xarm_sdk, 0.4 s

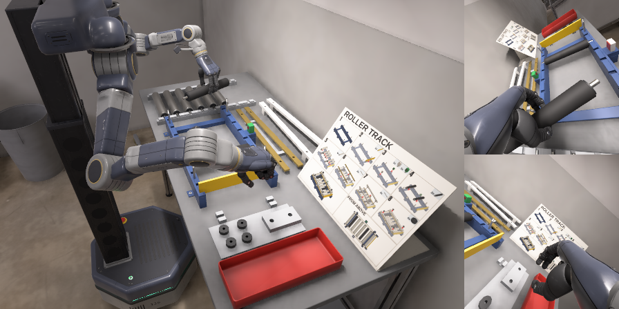R 362 -551 232, 24 5 -97, 95 17 25, 30, tips 15 24 124, 24 69 126, 6 69 125, -10 40 65, -21 39 59. L 434 122 171, -4 2 -100, -40 92 3, 33, tips 15 -22 124, 23 -70 125, 6 -71 125, -10 -42 56, -22 -42 51. Base. Camera 81 -1111 794, 28 74 -61, 93 -36 -1
right.set_servo_cartesian([362.4, -551.5, 232.1, 165.5, -0.2, 100.5])
right.set_gripper_position(265)
right.move_thumb(14.7, 24.3, 124.3)
right.move_index(24.1, 69.3, 125.6)
right.move_middle(5.9, 69.2, 125.3)
right.move_ring(-9.6, 40.3, 65.5)
right.move_little(-21.0, 39.1, 59.2)
left.set_servo_cartesian([434.4, 121.5, 170.6, 178.0, -1.4, -156.6])
left.set_gripper_position(294)
left.move_thumb(15.1, -22.3, 124.3)
left.move_index(23.2, -70.5, 125.2)
left.move_middle(6.0, -70.5, 125.1)
left.move_ring(-10.0, -42.3, 56.0)
left.move_little(-22.0, -41.7, 50.6)
base.move(0.0, 0.0, 0.0)

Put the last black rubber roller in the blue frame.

right.set_servo_cartesian([362.4, -551.6, 231.7, 165.5, -0.1, 100.6])
right.set_gripper_position(262)
right.move_thumb(14.8, 24.4, 124.3)
right.move_ring(-9.6, 40.4, 65.1)
right.move_little(-21.0, 39.9, 58.4)
left.set_servo_cartesian([393.1, 71.9, 168.5, 179.6, -0.7, -173.4])
left.set_gripper_position(161)
left.move_thumb(17.2, -47.7, 116.4)
left.move_index(21.8, -56.0, 121.1)
left.move_middle(5.6, -56.9, 120.1)
left.move_ring(-10.5, -41.7, 56.6)
left.move_little(-21.7, -41.7, 50.5)
base.move(-0.1, 0.0, 0.0)
